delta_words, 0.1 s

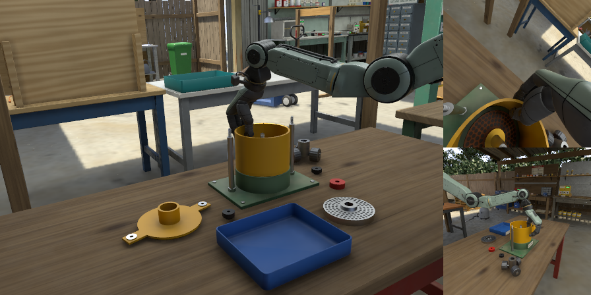R 57 336 1064, 16 96 -22, -56 27 79, 6, tips 20 43 149, 27 68 151, 5 67 150, -16 66 146. Camera 459, -1 32 95, 100 4 0

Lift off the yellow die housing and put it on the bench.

R right 0 close 5t500504500i500500500m500500499r500496500
